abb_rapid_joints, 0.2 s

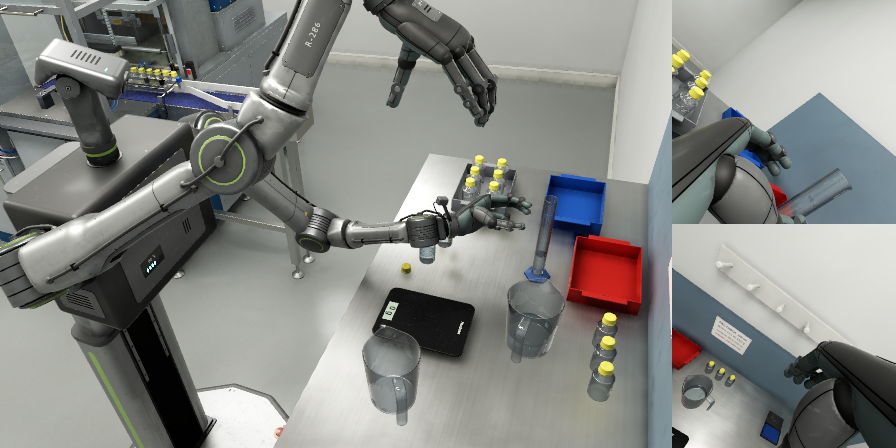R joints 119 4 38 12 -116 29, 707 68 682, 0 0 -100, 100 0 0, 114, tips 18 -13 147, 25 124 148, 5 125 149, -15 125 145, -33 123 122. L joints 24 21 89 -45 -47 149, 820 488 182, 100 -3 -1, -3 -100 0, 57, tips 18 -18 148, 28 -93 149, 7 -93 149, -12 -48 79, -25 -47 71. Torso joints 807. Camera 896 -684 1073, -35 70 -62, 92 39 -8
T_ROB_R: MoveAbsJ [119.0,4.1,38.5,12.4,-115.8,29.2], vmax, fine, tool0;
T_ROB_R: g_MoveTo 114.2;
T_ROB_R: Set_thumb [17.7,-12.7,147.0];
T_ROB_R: Set_index [25.1,124.1,148.4];
T_ROB_R: Set_middle [4.7,124.6,149.1];
T_ROB_R: Set_ring [-14.9,125.1,144.7];
T_ROB_R: Set_little [-33.4,122.9,122.4];
T_ROB_L: MoveAbsJ [23.9,21.1,89.0,-45.2,-46.7,149.2], vmax, fine, tool0;
T_ROB_L: g_MoveTo 57.0;
T_ROB_L: Set_thumb [17.9,-18.3,147.7];
T_ROB_L: Set_index [27.9,-92.9,149.3];
T_ROB_L: Set_middle [7.2,-93.2,148.9];
T_ROB_L: Set_ring [-11.6,-47.9,78.7];
T_ROB_L: Set_little [-25.0,-46.7,70.9];
Set_torso [806.7];

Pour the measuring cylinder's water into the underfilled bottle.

T_ROB_R: MoveAbsJ [119.0,4.1,38.4,12.4,-115.7,29.2], vmax, fine, tool0;
T_ROB_L: MoveAbsJ [25.0,20.6,85.9,-47.0,-45.2,151.2], vmax, fine, tool0;
T_ROB_L: g_MoveTo 48.9;
T_ROB_L: Set_thumb [17.9,-22.7,147.7];
T_ROB_L: Set_index [27.9,-90.0,149.3];
T_ROB_L: Set_middle [7.2,-90.3,148.9];
T_ROB_L: Set_ring [-11.6,-47.9,77.7];
T_ROB_L: Set_little [-24.7,-46.7,71.0];
